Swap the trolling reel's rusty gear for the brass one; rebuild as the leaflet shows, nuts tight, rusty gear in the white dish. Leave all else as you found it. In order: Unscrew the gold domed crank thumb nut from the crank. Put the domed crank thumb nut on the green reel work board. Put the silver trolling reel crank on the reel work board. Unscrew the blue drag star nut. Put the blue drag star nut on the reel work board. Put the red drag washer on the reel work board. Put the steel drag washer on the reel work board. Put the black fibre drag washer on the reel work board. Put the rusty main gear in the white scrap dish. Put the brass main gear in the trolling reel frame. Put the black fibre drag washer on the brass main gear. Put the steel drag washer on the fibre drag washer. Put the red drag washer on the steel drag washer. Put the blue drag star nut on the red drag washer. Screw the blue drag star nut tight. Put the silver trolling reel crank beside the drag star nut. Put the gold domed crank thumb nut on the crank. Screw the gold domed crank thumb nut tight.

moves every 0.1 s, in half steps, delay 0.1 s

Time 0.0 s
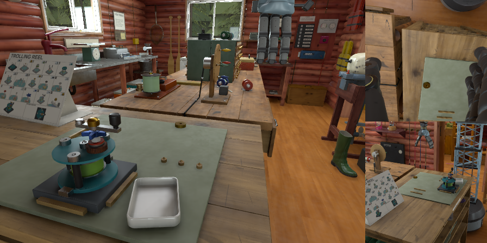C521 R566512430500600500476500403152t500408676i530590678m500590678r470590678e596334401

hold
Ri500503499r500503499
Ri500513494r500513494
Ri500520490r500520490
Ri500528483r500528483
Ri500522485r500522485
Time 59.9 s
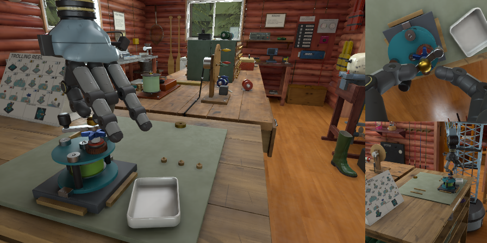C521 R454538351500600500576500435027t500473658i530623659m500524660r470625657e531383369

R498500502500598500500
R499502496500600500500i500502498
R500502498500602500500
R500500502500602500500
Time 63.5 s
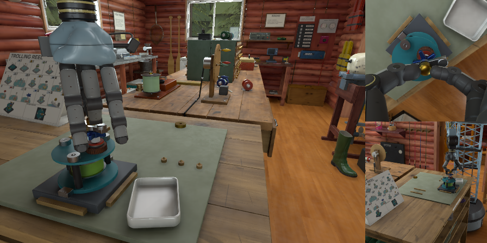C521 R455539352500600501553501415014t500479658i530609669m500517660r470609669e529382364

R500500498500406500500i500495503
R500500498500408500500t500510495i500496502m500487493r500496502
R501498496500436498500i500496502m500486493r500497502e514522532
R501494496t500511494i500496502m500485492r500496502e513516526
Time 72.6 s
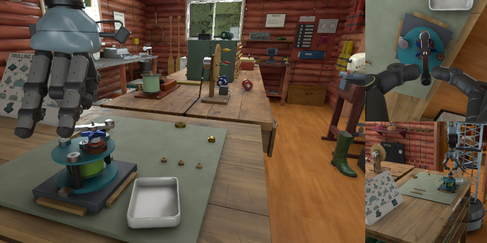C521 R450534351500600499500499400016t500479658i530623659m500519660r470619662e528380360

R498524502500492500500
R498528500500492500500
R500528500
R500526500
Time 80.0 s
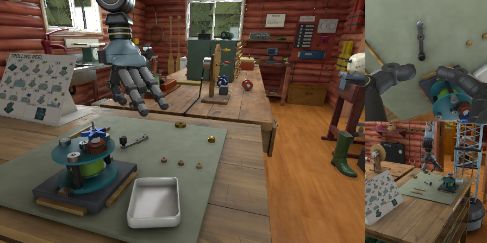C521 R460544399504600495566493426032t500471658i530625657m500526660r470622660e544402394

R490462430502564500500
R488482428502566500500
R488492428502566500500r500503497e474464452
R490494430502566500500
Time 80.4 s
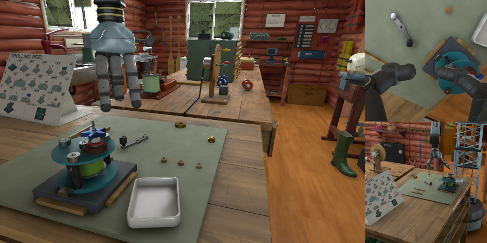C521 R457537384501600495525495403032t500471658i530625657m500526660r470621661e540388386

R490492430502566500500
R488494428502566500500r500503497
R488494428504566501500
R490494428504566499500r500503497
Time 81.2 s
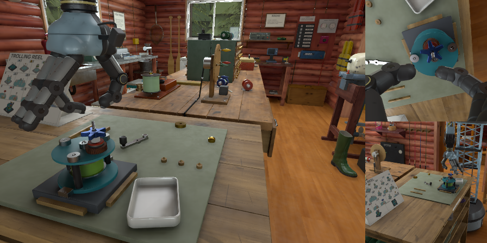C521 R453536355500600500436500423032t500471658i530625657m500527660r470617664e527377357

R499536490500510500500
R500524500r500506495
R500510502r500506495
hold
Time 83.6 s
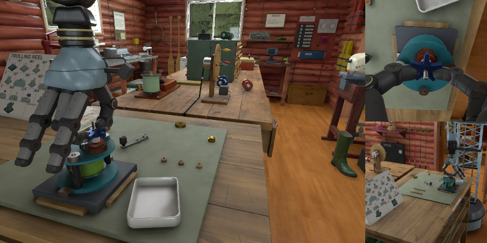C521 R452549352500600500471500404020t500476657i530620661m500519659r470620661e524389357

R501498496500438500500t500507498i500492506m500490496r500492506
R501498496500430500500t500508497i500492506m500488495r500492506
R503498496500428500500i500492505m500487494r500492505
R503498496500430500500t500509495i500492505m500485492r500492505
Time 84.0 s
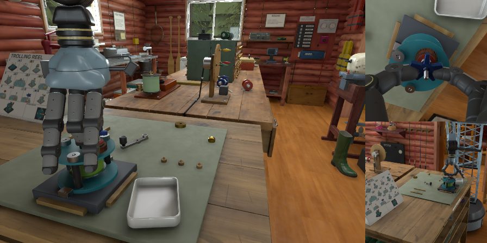C521 R452549352500600500516500401019t500477657i530611668m500519660r470611668e526391362

R504498499500430500500i500492505r500493504
R504498499500430500500t500510496i500492505m500484492r500492504
R504498499500430500500
R504498499500430500500r500494503
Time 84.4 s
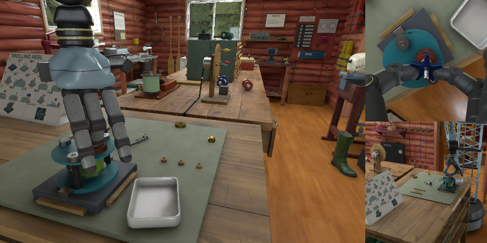C521 R453549351500600500563500422019t500477657i530601674m500519659r470601673e528393367

R506498501500446500500t500505498i500500499m500491497r500499500
R504496501500474500500t500500499i500503498m500499500r500503498
R504494501t500499500m500501500
R506494499
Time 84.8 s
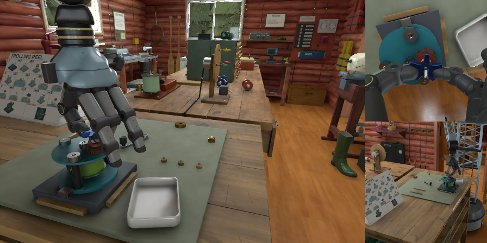C521 R453548350501600500584499446020t500476658i530600674m500519660r470599674e529394370

R506492499t500500499i500501500m500501499r500502500
R506492499t500500499m500501499r500501500
R506492499t500497498i500501499m500506499r500502500
R506492497t500493499i500511493m500511500r500511493
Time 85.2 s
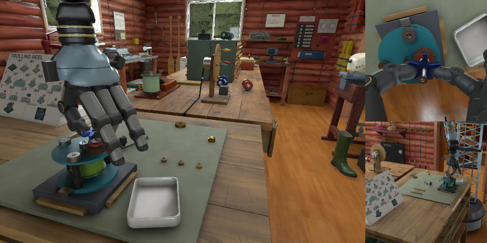C521 R454548350501600500584499446025t500472659i530603673m500521660r470603672e529393370

R506492497t500489498i500514491m500513500r500514490
R506494497t500486504i500515489m500512504r500515488
R504496499t500485510i500510492m500511509r500512491
R505498497500500500500t500490514m500510513r500508494
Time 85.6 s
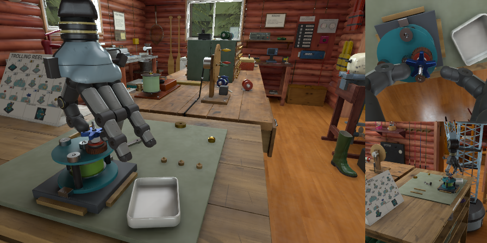C521 R455546349500600500584500446051t500460660i530617664m500535662r470618662e530391370

R505496497t500493514i500508493m500506513r500504497
R505496497m500507510r500501499
R503496496i500508493
R505496497i500505496m500503502
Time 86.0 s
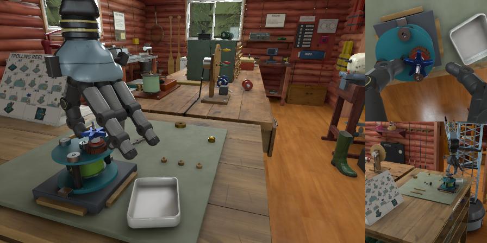C521 R456546349500600500584500446073t500450676i530621661m500546677r470623659e530390370

R505496497i500504496r500502498
R505496497t500501499i500501499
R505496495t500500499r500503497
R505496495
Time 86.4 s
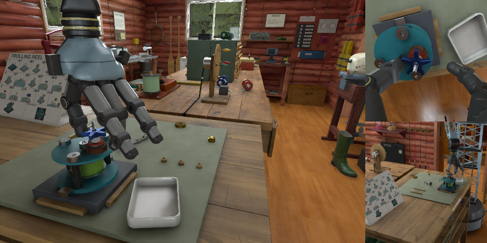C521 R457545348500600500584500446074t500450676i530625657m500548678r470622659e530389370

R505498497t500499500
hold
hold
hold
R499498476500508500500
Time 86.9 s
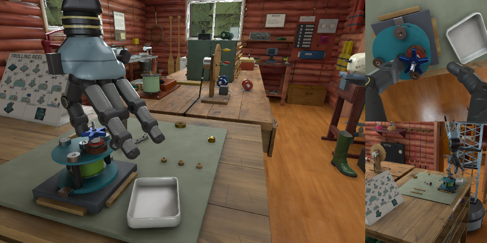C521 R458545347500600500584500446075t500450676i530625657m500548678r470622659e530388370

R498498455500516500500
R508498447500518500500e486488468
R521500454500518500500t500501500e492482473
R533500468500518500500e497474477
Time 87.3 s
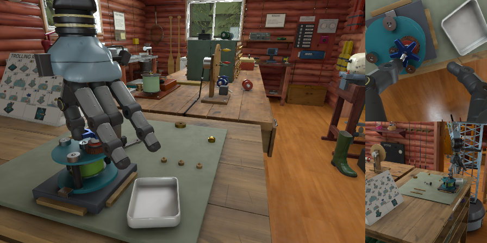C521 R458544340500600500579499438076t500448676i530625657m500548678r470622659e528386365

R539498481500518500500t500502500e500472484
R539498493500518500500
R537500511500518500500t500503500
R531500525500520500500
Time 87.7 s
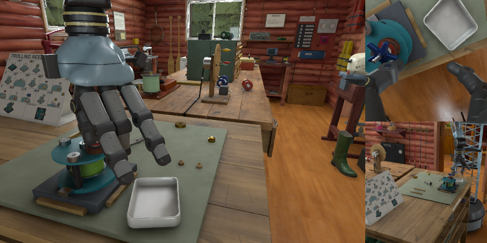C521 R465544336500600500570500428076t500448676i530625657m500548678r470622659e528381361

R519498537500520500500
R502498541498518498500
R490500541498518498500
R475502537500520500500t500499500
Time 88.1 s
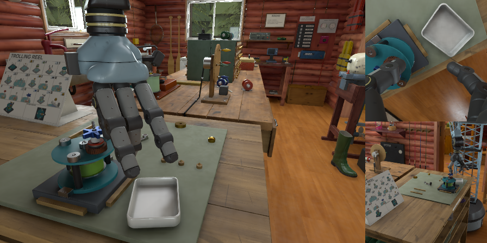C521 R469544342500600500559500419072t500452676i530625657m500548678r470622659e529378363

R462500529500520500500t500498500
R451498515500518500500t500497500
R447500505500518500500
R447500491500518500500t500497500
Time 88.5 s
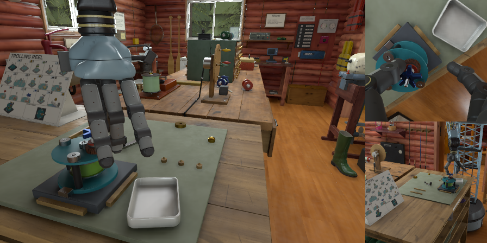C521 R462544348501600499547499412072t500452676i530625657m500548678r470622659e529383366

R451498475502518502500t500497500
R463500462502518502500t500497500
R472500454500518502500
R486500454500518500500
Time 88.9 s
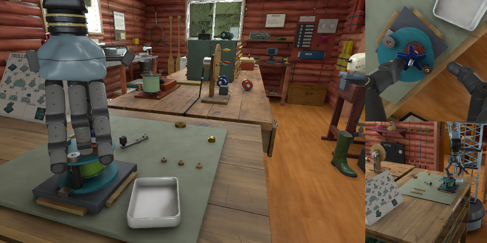C521 R452544344500600500534500406076t500449676i530625657m500548678r470622659e526387360

R500498454500518500500t500501500
R516498458500518500500
R527498465500518500500t500503500
R535500481500518500500
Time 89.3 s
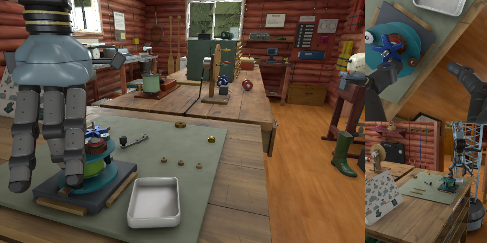C521 R452544334500600500521500402078t500447676i530625657m500548678r470622659e523386353

R539500495500518500500t500504500
R537500513500518500500t500504500
R531498525500520500500
R521500537500520500500
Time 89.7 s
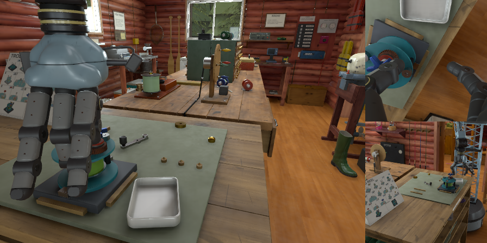C521 R459544333500600500508500400074t500450676i530625657m500548678r470622659e524380350

R508500546498518500500
R491500547498518500500t500499500
R477500547500520500500t500498500
R462498537500520500500t500497500
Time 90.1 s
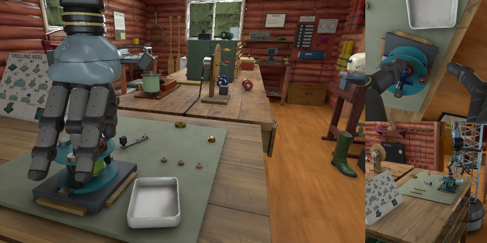C521 R461544340500600499495499400072t500452676i530625657m500548678r470622659e525379354

R454500526500518500500
R450500513500518500500t500496500
R447500501500518500500
R450498485502518500500
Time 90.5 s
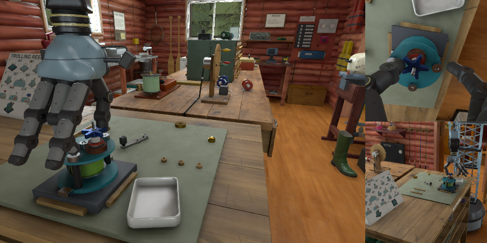C521 R452544347500600499479499402074t500450676i530625657m500548678r470622659e524385356

R456500472502518500500
R467498461500518502500t500500501
R481500461500516502500
R492500473500510500500t500502500
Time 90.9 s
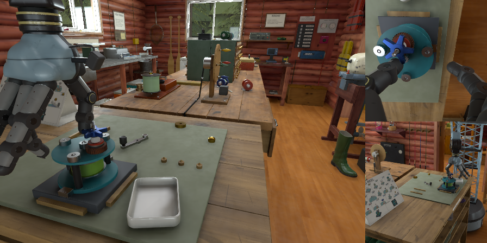C521 R443544343501600500467500406077t500447676i530625657m500548678r470622659e521390350

Rt500504500
hold
Rt500504500
R502498498500502502500t500504500
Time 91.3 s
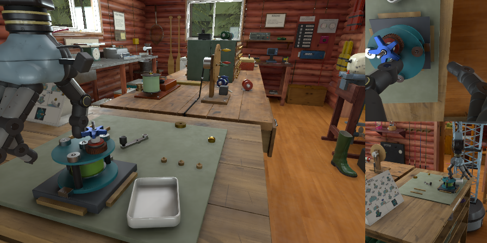C521 R442544339501600500462500408077t500447676i530625657m500548678r470622659e520390347

R506500483500508502500
R514500470500514500500t500504499
R525500469500518500500
R533498480500520500500
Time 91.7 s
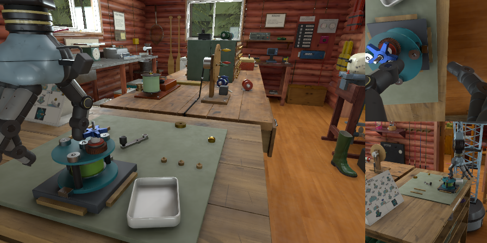C521 R443544336500600499457499410075t500449676i530625657m500548678r470622659e520389345

R538498499500520500500
R538500513500518500500
R535500527500518500500t500499500
R525500538500518498500t500498500
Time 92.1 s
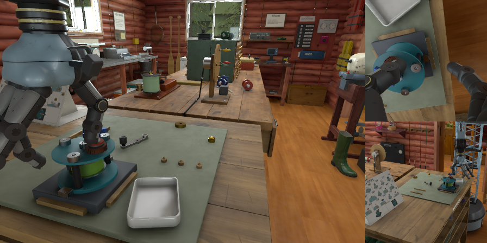C521 R449544334500600500446500416071t500453675i530625657m500548678r470622659e521383342

R514500546498520498500t500497501
R499500552500520500500t500496501
R485500552500518500500t500496501
R472500544500518500500t500496500
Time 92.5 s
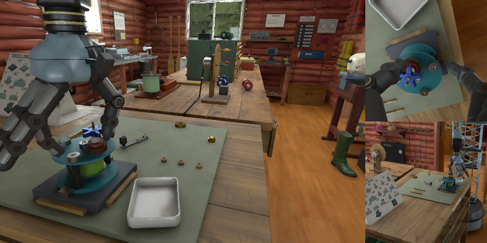C521 R453544344500600500433500426072t500452676i530625657m500548678r470622659e522381347

R461498535500518500500
R452498526500518500500
R448498509500518500500
R450500493500518500500
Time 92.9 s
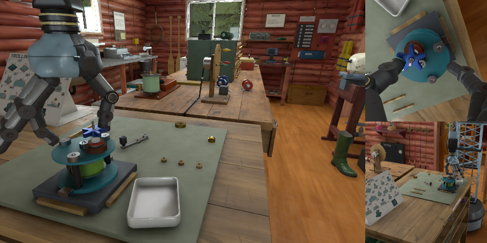C521 R447543351500600500425500434076t500448676i530625657m500548678r470622659e522387349

R456500480502518502500t500501500
R468500469502518502500t500502500
R481498463500518502500
R495500461500518500500t500503500
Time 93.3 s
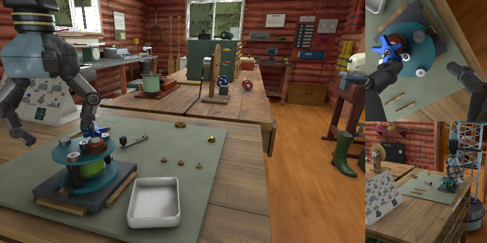C521 R437543348500600500415500447078t500447676i530625657m500548678r470622659e519393344

R511500465500518500500t500504500
R525500469500520500500
R537498481500520502500t500502500
R543498496500518500500
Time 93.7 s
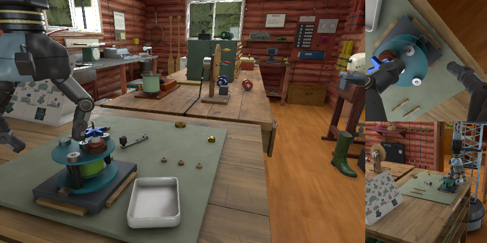C521 R438544341500600500409500459074t500451676i530625657m500548678r470622659e518391339

R545500512500518500500
R539500524500518500500t500499500
R533500539500520500500t500498500
R521500549500520500500t500497500
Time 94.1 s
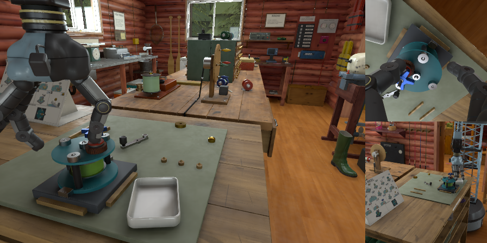C521 R445543341499600500405499470072t500452676i530625657m500548678r470622659e520384338

R507500553498518500500
R497500550498516498500t500497500
R501496536500510498500t500497500
R513492520
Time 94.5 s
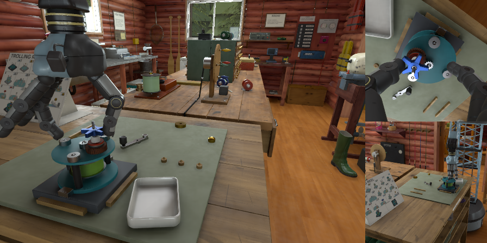C521 R449543352500600499401500485074t500450676i530625657m500548678r470622659e521384344

R524492501
R527492492t500500501
R517496492t500501500
R506498497500500500500
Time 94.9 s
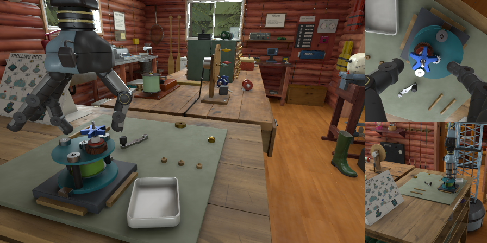C521 R453542354500600500401500487076t500449676i530625657m500548678r470622659e522380345

hold
Rt500501500m500498499r500502498
Rt500505495m500495494
Rt500508490m500492489
Rt500510486m500490486r500503497
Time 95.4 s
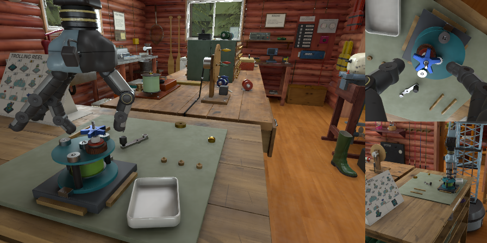C521 R454542354500600500401500487071t500451675i530625657m500545676r470622660e522380345

Rt500510486m500490488
Rt500510490m500490492
Rm500491497
Rt500504498m500498499
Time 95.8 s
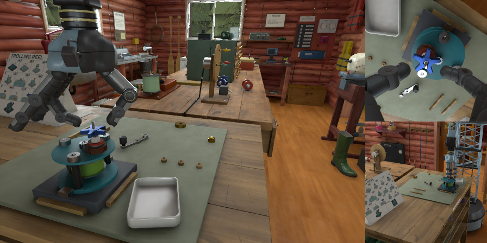C521 R454542354500600500401500487045t500464660i530625657m500532661r470621660e522380345

Rt500503500m500497500
Rt500503501
Rt500494506i500499501m500496499r500503497
Rt500502501i500499500m500499500r500505496
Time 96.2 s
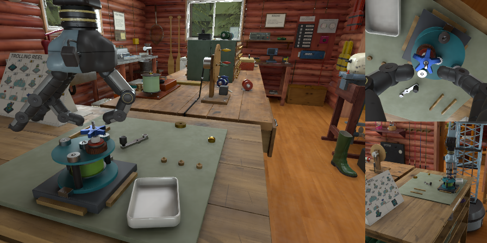C521 R454542354500600500401500487036t500469656i530625657m500528660r470621660e522380345

Ri500500499
Ri500501499r500504496
Rr500501499
hold
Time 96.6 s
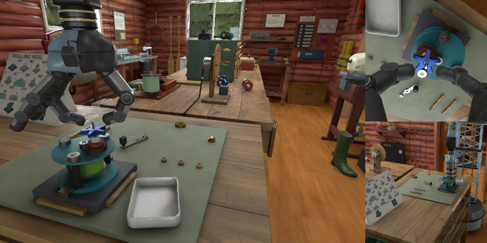C521 R454542354500600500401500487033t500470658i530624657m500526660r470624657e522380345

hold
R500502502500514500500
R502506502500526500500
R502514500500524500500
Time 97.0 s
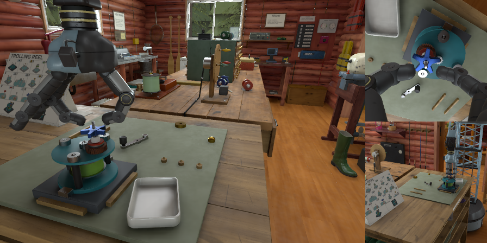C521 R454542354500600500400500493032t500471658i530625657m500526660r470625657e522380344

R500518500500514500500t500501500m500498500
R500512502t500505500m500495500
hold
R502500500m500495500
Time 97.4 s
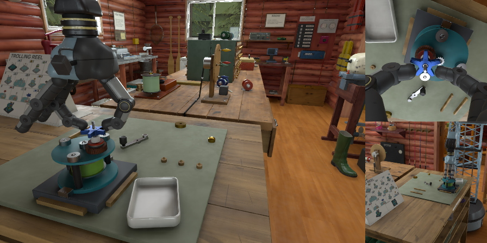C521 R454545354500600500400500502027t500473658i530625657m500523660r470625657e521382343

Rt500499500m500495500
Rm500495500
Rt500500499i500499501m500498499
Rt500504498i500494505m500494497r500496504
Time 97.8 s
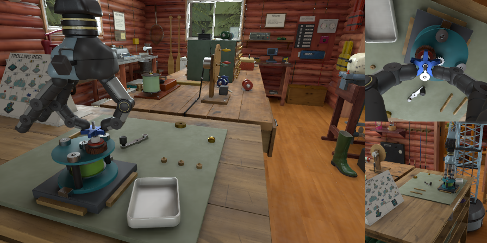C521 R453545354500600500400500502022t500473658i530625657m500519661r470625657e521382343

Rt500507497i500493506m500490494r500493506
Rt500509496i500493506m500486492r500493506
R502500502500494500500i500492506r500492506
R500500502500464500500t500510496i500492506m500484492r500492506
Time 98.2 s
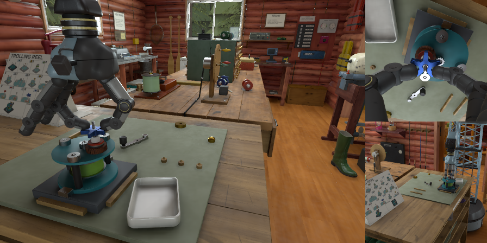C521 R454545354500600500400500502021t500475658i530619662m500519660r470619662e521382343

R496498501500430500500i500492506r500492506
R496498501500414500500i500492505r500492505
R496498499500410500500t500510495i500492505m500483491r500492505
R496498499500410500500i500493504r500493504
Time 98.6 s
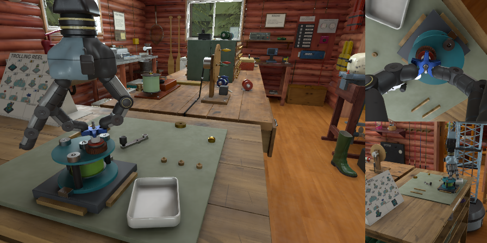C521 R453545353500600500411500454020t500476658i530608670m500520661r470608670e522383348

R496498497500410500500i500493504r500493504
R496498497500410500500
R498498498500410500500i500495502r500495502e514514546
R498496498500410500500
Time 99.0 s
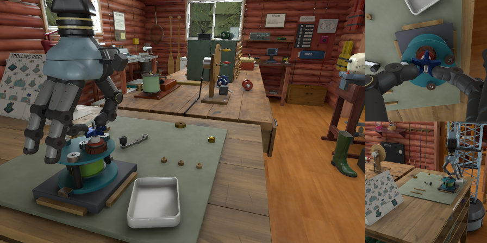C521 R452545352500600500458500409020t500476658i530600674m500519661r470601674e524385355

R498496498500410500500i500497501r500497501
R500496498500410500500i500496502m500483491r500496502
R500496498500412500500
R502496498500412500500
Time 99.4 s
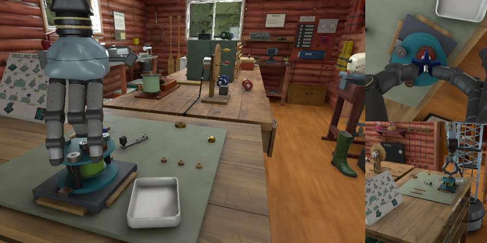C521 R452544351500600500522500403020t500476658i530596676m500520661r470596676e527388363

R502498498500416498500
R502498498500446498500
hold
hold
